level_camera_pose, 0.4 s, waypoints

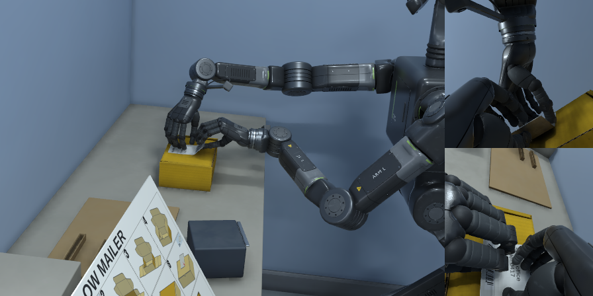R -56 592 1511, 6 100 0, -52 4 -85, 32, tips 15 22 125, 21 69 125, 4 69 124, -12 73 122, -27 74 109. L -11 577 1496, -82 58 4, 57 82 -3, 13, tips 15 -34 124, 21 -60 125, 4 -62 125, -12 -57 121, -27 -60 110. Base. Camera 1502, 3 37 93, 100 -8 0
R486648628506600500448504415032t500500500i500500500m500500500r500500500l500500500 L497644624418558504557582497013t500500500i500500500m500500500r500500500l500500500 B500500500

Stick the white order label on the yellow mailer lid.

R486650628507600502448505415039i500508502m500506502 L498644624418558503557582497030t501512499i500494500m500496501r500490500l500490500
